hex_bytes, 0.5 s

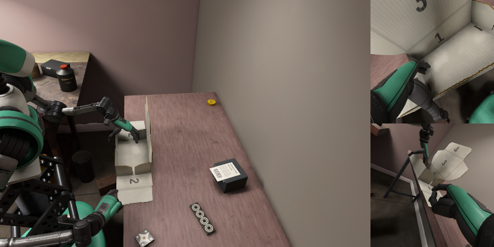R -231 922 593, 15 89 43, 27 -45 85, 0, tips 33 78 94, 29 110 121, 5 40 64, -10 38 58, -22 37 55. L -262 920 979, -16 98 -9, -97 -18 -18, 96, tips 19 22 118, 21 -115 119, 4 -116 120, -12 -116 116, -28 -113 96. Base. Camera 1805, 4 63 78, 100 -6 0

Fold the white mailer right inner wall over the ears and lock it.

92458FA6148C687A5EFFF8008008008008008008008008008008008008008008008008008008008008000008008008008008008008008008008017F37FE800800800800800800
